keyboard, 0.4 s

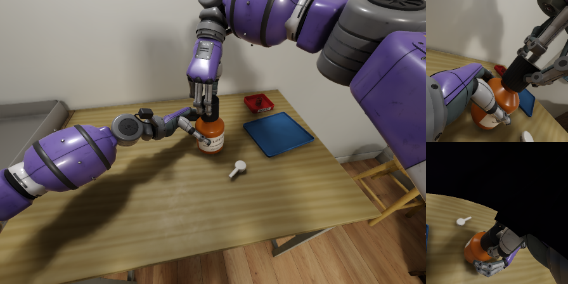R -9 249 356, 0 100 0, -31 0 -95, 47, tips 15 15 125, 24 77 126, 6 77 126, -10 40 66. L -10 343 362, 90 40 -13, -15 1 -99, 79, tips 16 6 125, 21 -87 126, 4 -88 126, -12 -88 122. Base. Head -15 48. Camera 411, 0 74 67, 100 0 0

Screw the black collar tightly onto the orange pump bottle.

R> a1 w1 e36 x19 thumb 2 27 -7 index -2 -11 -3 middle -1 -11 -4 ring 0 0 -3 L> x15
